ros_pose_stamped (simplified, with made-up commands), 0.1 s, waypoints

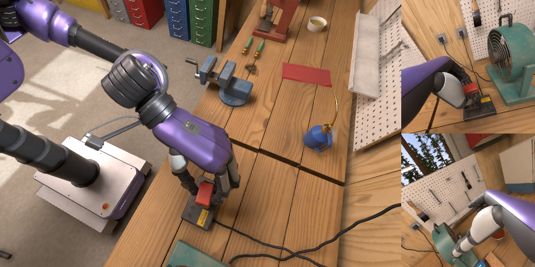R 788 -255 412, 73 50 -47, 59 -80 6, 168, tips 26 -19 216, 37 182 218, 7 183 219, -22 184 213, -49 181 180. L 876 124 166, 25 -33 -91, -97 -16 -20, 35, tips 26 -51 217, 37 -112 219, 7 -111 219, -22 -106 213, -49 -110 191. Camera 903 43 681, -20 42 -89, 91 42 -1
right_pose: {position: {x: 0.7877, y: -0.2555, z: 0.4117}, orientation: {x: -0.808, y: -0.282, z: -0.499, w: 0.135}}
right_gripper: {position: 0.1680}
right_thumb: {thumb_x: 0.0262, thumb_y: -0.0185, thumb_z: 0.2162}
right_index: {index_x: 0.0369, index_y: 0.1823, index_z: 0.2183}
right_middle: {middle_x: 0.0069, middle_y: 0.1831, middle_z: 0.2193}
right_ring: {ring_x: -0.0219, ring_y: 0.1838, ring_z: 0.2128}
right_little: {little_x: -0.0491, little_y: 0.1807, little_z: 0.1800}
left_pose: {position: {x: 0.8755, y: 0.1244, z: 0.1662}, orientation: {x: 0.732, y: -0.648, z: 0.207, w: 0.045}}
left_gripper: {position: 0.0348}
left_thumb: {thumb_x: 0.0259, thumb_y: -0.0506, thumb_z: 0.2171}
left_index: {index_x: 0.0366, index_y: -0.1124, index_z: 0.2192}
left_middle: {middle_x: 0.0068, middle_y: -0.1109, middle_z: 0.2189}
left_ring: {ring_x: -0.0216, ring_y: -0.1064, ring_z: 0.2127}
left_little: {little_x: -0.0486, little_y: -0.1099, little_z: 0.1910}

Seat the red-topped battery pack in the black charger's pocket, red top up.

right_pose: {position: {x: 0.7877, y: -0.2550, z: 0.4124}, orientation: {x: -0.809, y: -0.281, z: -0.499, w: 0.134}}
left_pose: {position: {x: 0.8757, y: 0.1368, z: 0.1673}, orientation: {x: 0.712, y: -0.667, z: 0.213, w: 0.055}}
left_gripper: {position: 0.0204}
left_thumb: {thumb_x: 0.0290, thumb_y: -0.0765, thumb_z: 0.2099}
left_index: {index_x: 0.0359, index_y: -0.0974, index_z: 0.2151}
left_middle: {middle_x: 0.0072, middle_y: -0.1037, middle_z: 0.2160}
left_little: {little_x: -0.0485, little_y: -0.1107, little_z: 0.1910}
